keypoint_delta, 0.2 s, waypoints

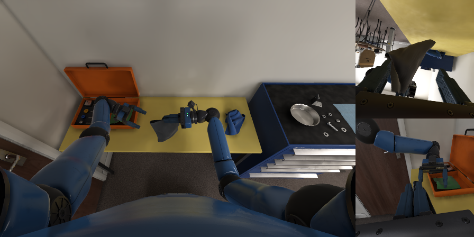R -57 621 393, -99 15 0, -1 -4 100, 7. L -212 721 455, 88 42 -21, 23 0 97, 90. Base. Head 0 57. Camera 887, 0 84 54, 100 0 0

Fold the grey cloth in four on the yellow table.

R501526500499501504500500495 L500498500500499500500499500
